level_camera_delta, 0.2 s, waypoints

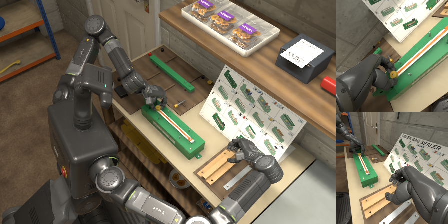R 238 1050 654, -46 86 23, 17 -17 97, 35, tips 15 22 124, 21 72 125, 4 72 125, -12 73 122, -28 74 109. L -50 1114 944, -2 100 -2, -86 -3 -50, 17, tips 15 -31 124, 24 -63 126, 6 -62 124, -10 -41 62, -21 -40 56. Base. Camera 2000, 0 77 63, 100 0 0

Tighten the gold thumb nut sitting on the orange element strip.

R500500500500500500501t500500500i500500500m500500500r500500500 L500500500500517500485t501487496i498510497m500505499r500500497l500500498 B500500500
